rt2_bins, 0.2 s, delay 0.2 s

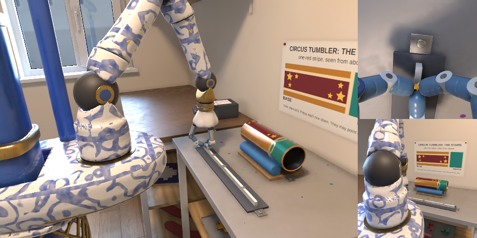R 408 154 21, -1 7 -100, 91 -41 -4, 6, tips 0 -13 133, 10 5 133, -8 4 133. Base. Camera 104 -671 429, 23 92 -32, 96 -26 -6

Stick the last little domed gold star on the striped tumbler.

0 129 128 137 129 127 128 255 128 128 128 128 128 128 128 128 128 128 128 128
